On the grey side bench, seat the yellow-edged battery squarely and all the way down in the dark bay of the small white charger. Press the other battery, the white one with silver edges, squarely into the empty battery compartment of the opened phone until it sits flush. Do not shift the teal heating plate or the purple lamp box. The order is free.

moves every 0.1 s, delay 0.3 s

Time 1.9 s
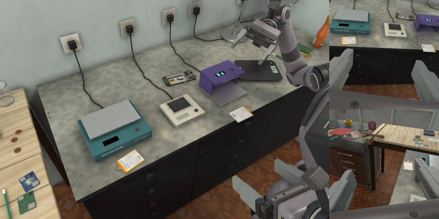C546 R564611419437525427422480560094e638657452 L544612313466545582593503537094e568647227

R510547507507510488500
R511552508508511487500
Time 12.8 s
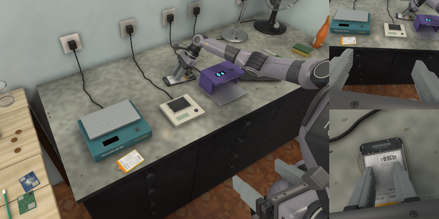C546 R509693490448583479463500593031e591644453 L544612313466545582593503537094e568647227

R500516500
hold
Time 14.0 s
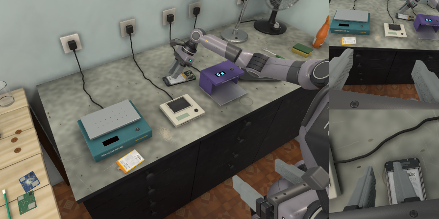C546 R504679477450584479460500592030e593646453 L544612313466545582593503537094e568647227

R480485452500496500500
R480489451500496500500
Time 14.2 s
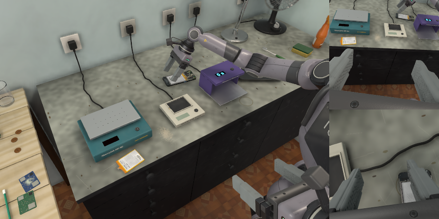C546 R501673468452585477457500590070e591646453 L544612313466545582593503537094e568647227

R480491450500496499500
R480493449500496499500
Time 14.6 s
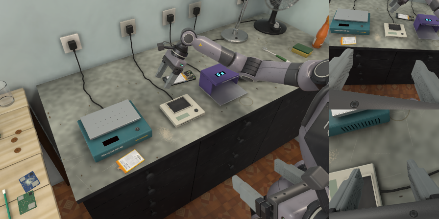C546 R493667448454585475453500588070e584647448 L544612313466545582593503537094e568647227

R479498449500497500500e477501476
R480499450501496500500e478499475
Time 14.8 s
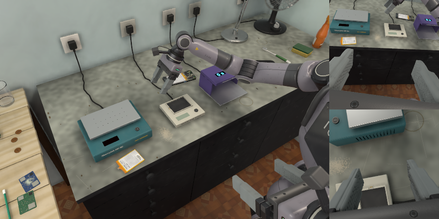C546 R488666434455586474449500586070e577648442 L544612313466545582593503537094e568647227

R480500449501496499500
R480500449500496499500
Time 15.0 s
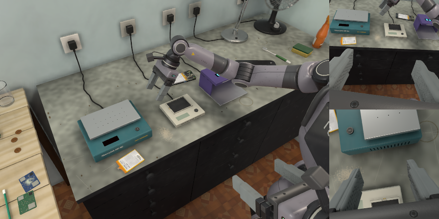C546 R483665423456586473448500585070e572648437 L544612313466545582593503537094e568647227

R480501449500496500500
R480502450501496500500
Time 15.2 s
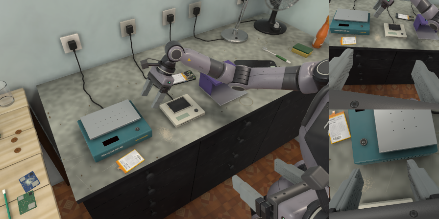C546 R480665415457586472445500584070e570648435 L544612313466545582593503537094e568647227

R480502450501496499500
R480503450500496499500
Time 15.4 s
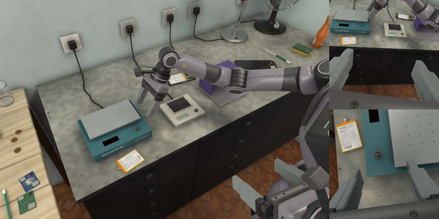C546 R476665405459586471443500582070e565646429 L544612313466545582593503537094e568647227

R480506450500496500500e482489462
R481512453501497500500
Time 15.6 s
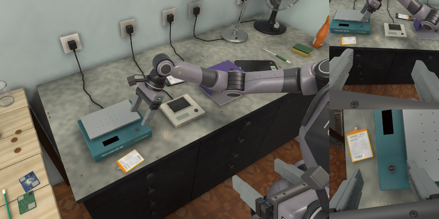C546 R472666394460587471441500581070e561645423 L544612313466545582593503537094e568647227

R484518459501497500500
R490524476
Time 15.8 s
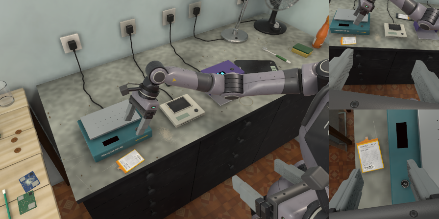C546 R467667381462587469438500578070e555641412 L544612313466545582593503537094e568647227

R496526492
R500518501
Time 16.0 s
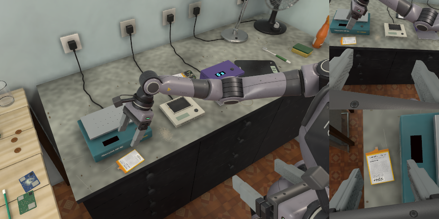C546 R464669374463588469437500577070e553639407 L544612313466545582593503537094e568647227

R500507500
hold
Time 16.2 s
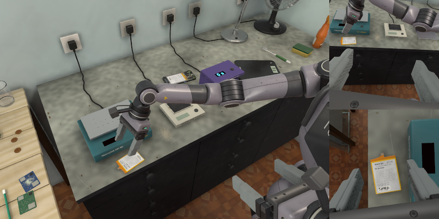C546 R462674369463588469436500577070e552638402 L544612313466545582593503537094e568647227

R500500500
R500501500
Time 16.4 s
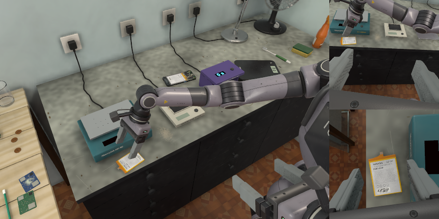C546 R462678369463588469436500577070e552640402 L544612313466545582593503537094e568647227

R499508497500500499500
R497516493500499499500
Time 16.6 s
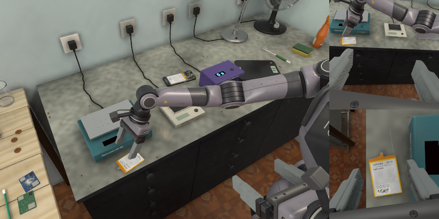C546 R462678369463587469436500577070e552640402 L544612313466545582593503537094e568647227

R497524491501499499500
R497527493
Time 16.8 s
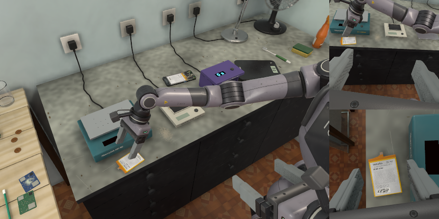C546 R462678369463587469436500577070e552640402 L544612313466545582593503537094e568647227

R499526496
R500523499
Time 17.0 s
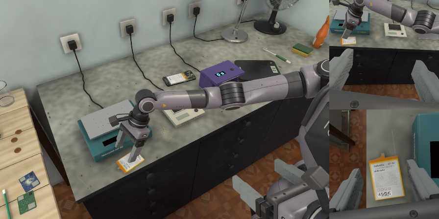C546 R462684367464588469435500576070e552639398 L544612313466545582593503537094e568647227

R500517500
R500511500
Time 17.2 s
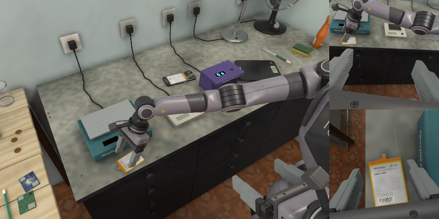C546 R461689366464588469435500576070e552639396 L544612313466545582593503537094e568647227

R500505500
hold
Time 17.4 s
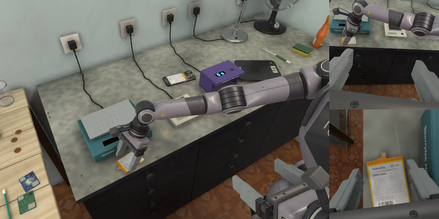C546 R461693366464588469435500576070e552639395 L544612313466545582593503537094e568647227

hold
hold
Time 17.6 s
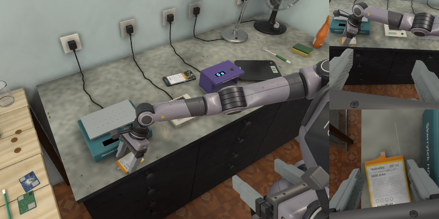C546 R461694366464588469435500576070e552640395 L544612313466545582593503537094e568647227

R500500500500499500492
hold
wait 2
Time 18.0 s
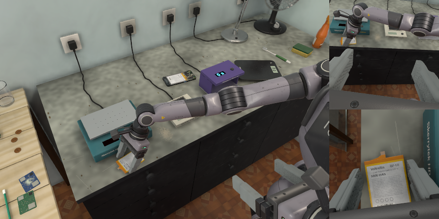C546 R461695366464588469435500576070e552640395 L544612313466545582593503537094e568647227

R500500500500501499492
hold
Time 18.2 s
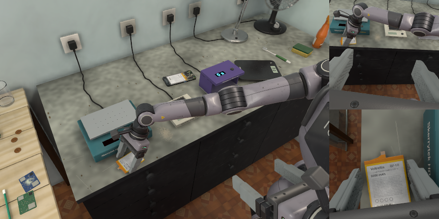C546 R461695366464588469435500576070e552639395 L544612313466545582593503537094e568647227

R500500500500500500500
hold
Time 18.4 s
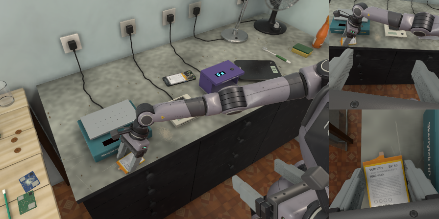C546 R461694366464588469435500576064e552639395 L544612313466545582593503537094e568647227

hold
R500487500
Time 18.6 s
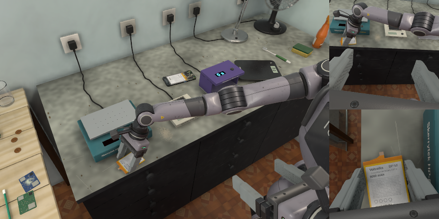C546 R461694366465588469435500576063e551639394 L544612313466545582593503537094e568647227

R501473501
R506461506
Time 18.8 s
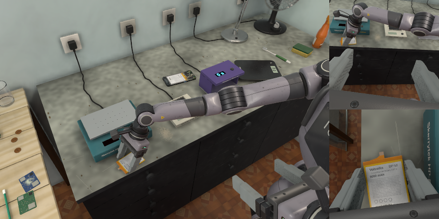C546 R461694366464588469435500576063e552639395 L544612313466545582593503537094e568647227

R513458513500501500500e506511523
R523466524500502499500e512518531
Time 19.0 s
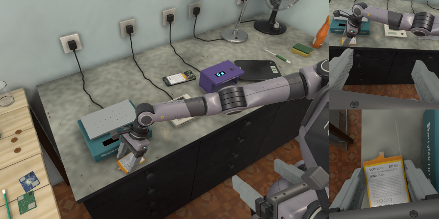C546 R461691366464588469435500576063e552639396 L544612313466545582593503537094e568647227

R531477533500503499500
R535489539500503499500
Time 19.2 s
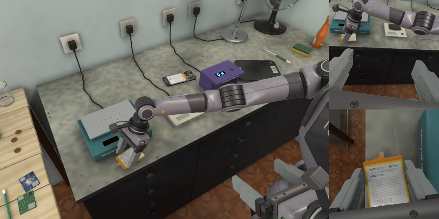C546 R462685367464588469435500576063e552640399 L544612313466545582593503537094e568647227

R534496542500503499500
R533501544500502499500
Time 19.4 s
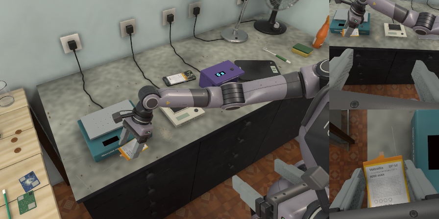C546 R466677371464588470436500577063e554643405 L544612313466545582593503537094e568647227

R532504546501502499500
R531506546501503499500e529513532
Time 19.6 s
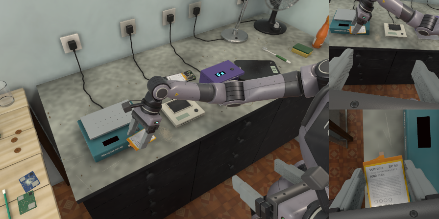C546 R475674381463589471438500579063e562650418 L544612313466545582593503537094e568647227

R530507546500503498500e530511529
R529508546500503499500e531508529
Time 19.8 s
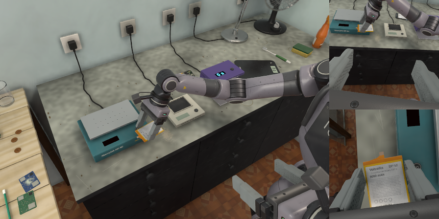C546 R480674388463589472439500579063e565652422 L544612313466545582593503537094e568647227

R529508547500503499500e533504529
R529509546500503499500e534502527
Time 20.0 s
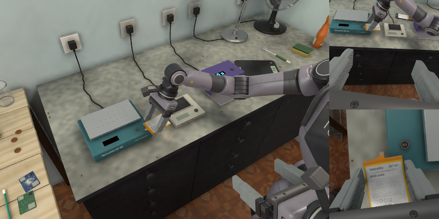C546 R488676400463589474441499581063e574656432 L544612313466545582593503537094e568647227

R529508546501502499500e534500525
R529508545501502499500
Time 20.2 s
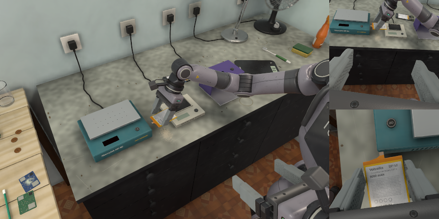C546 R493677408463589474443500582063e577656435 L544612313466545582593503537094e568647227

R527507543500503499500
R523507536
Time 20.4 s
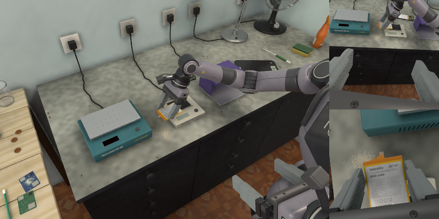C546 R499678417463589475445500583063e585657441 L544612313466545582593503537094e568647227

R517505528501501499500
R509503515
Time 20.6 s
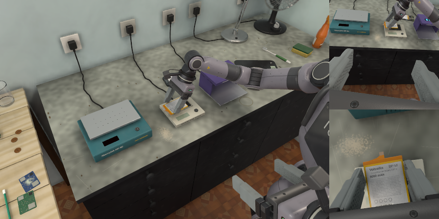C546 R505680427463590476446500584063e592657446 L544612313466545582593503537094e568647227

R503501506
hold
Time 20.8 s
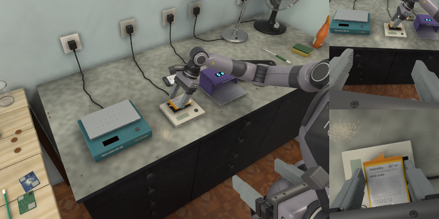C546 R511682436463590477447500585063e600655451 L544612313466545582593503537094e568647227

hold
R494504496500501500500
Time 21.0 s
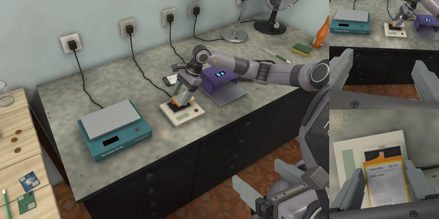C546 R513682439464590478448500585063e601655451 L544612313466545582593503537094e568647227

R489508493
R489510492
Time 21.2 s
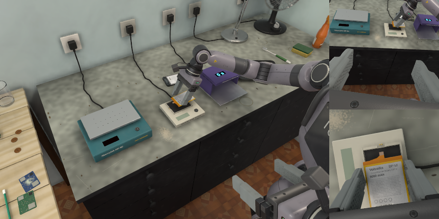C546 R513682439464590478448500585063e601655451 L544612313466545582593503537094e568647227

R493510495
R497509498
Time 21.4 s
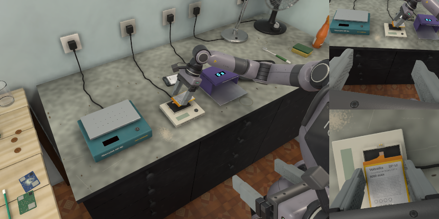C546 R512683439463590478448500585063e600655451 L544612313466545582593503537094e568647227

R499507500
hold
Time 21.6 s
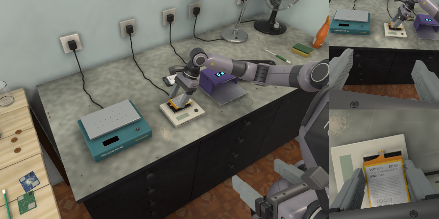C546 R509685437464590478448500586063e598656450 L544612313466545582593503537094e568647227

hold
hold
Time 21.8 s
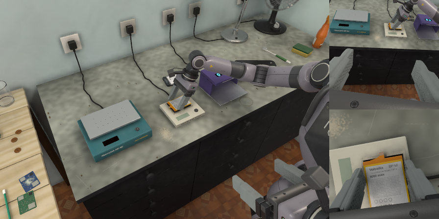C546 R508687436463590478448500586063e598656449 L544612313466545582593503537094e568647227

R500500500500501500510
R500500500500501500508
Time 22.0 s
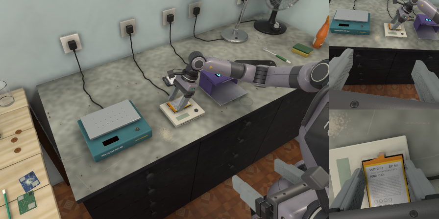C546 R508688436463590478448500586063e598657449 L544612313466545582593503537094e568647227

hold
hold
hold
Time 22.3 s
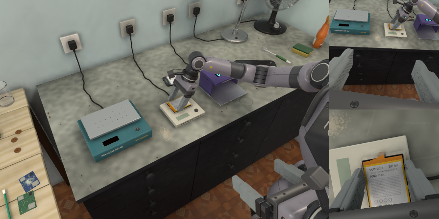C546 R508688436463590478449500586063e598657449 L544612313466545582593503537094e568647227

hold
hold
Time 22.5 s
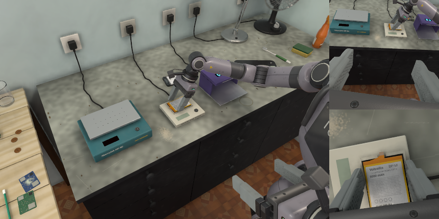C546 R508688436463590478449500586073e598657449 L544612313466545582593503537094e568647227

hold
hold
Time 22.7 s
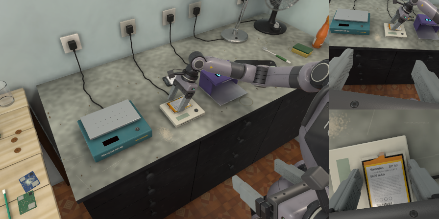C546 R508688436463590478449500586073e598657449 L544612313466545582593503537094e568647227

hold
R501489500e498499500
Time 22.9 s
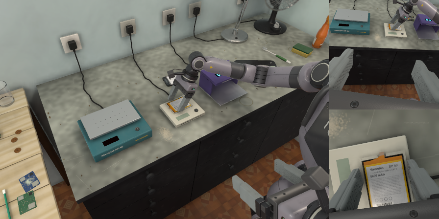C546 R508688436463590478449500586071e598657449 L544612313466545582593503537094e568647227

R503476499500500500523e497496502
R507465497
R510462496
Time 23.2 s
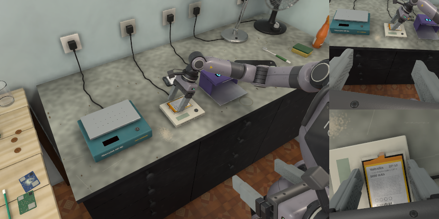C546 R509688436463590478449500586071e598657449 L544612313466545582593503537094e568647227

R510465496
R508473496
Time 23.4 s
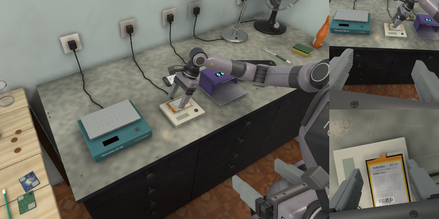C546 R510680436463590478449500586071e597655450 L544612313466545582593503537094e568647227

R505485497
R502495499
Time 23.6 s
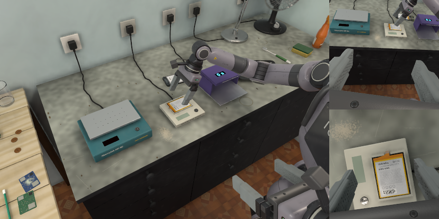C546 R512672435463590479449500586094e597652452 L544612313466545582593503537094e568647227

hold
hold
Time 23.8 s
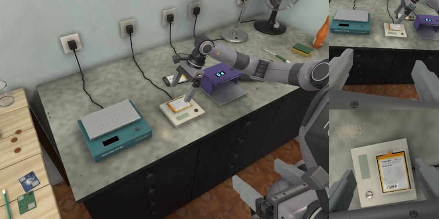C546 R513668434463590479449500586094e597652452 L544612313466545582593503537094e568647227

hold
hold
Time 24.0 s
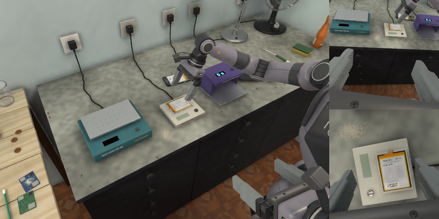C546 R513668434463590478449500586094e597651452 L544612313466545582593503537094e568647227

hold
hold
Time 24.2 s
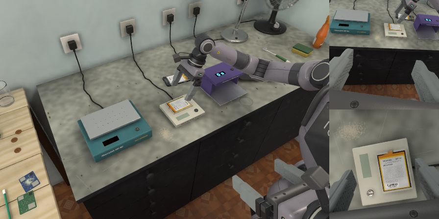C546 R513668434463590478449500586094e597651452 L544612313466545582593503537094e568647227

hold
hold
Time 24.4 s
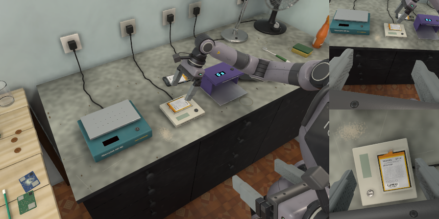C546 R513668434463590478449500586094e597651452 L544612313466545582593503537094e568647227

hold
hold
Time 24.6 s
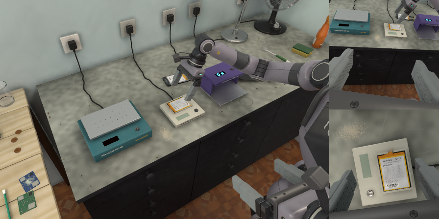C546 R513668434463590478449500586094e597651452 L544612313466545582593503537094e568647227

hold
hold
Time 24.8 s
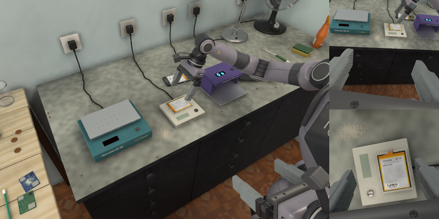C546 R513668434463590478449500586094e597651452 L544612313466545582593503537094e568647227

done
